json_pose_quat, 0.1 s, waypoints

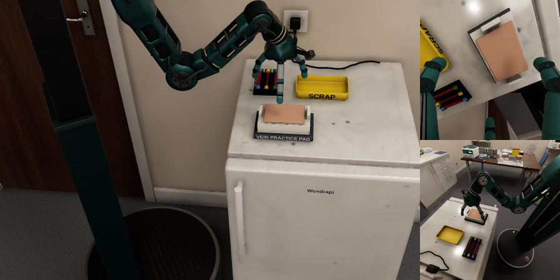R 475 -128 142, 0 0 -100, -100 -3 0, 148, tips 0 -84 153, 73 42 153, -73 42 153. Base. Camera -121 -1198 987, 24 72 -66, 92 -38 -7
{"arm": {"position": [0.475, -0.128, 0.142], "rotation": [0.000, -0.719, 0.695, 0.002], "gripper": 0.148, "thumb": [0.000, -0.084, 0.153], "index": [0.073, 0.042, 0.153], "middle": [-0.073, 0.042, 0.153]}, "base": [0.000, 0.000, 0.000]}

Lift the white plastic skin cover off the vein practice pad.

{"arm": {"position": [0.473, -0.128, 0.143], "rotation": [0.001, -0.719, 0.695, 0.000]}, "base": [0.027, -0.001, -0.056]}
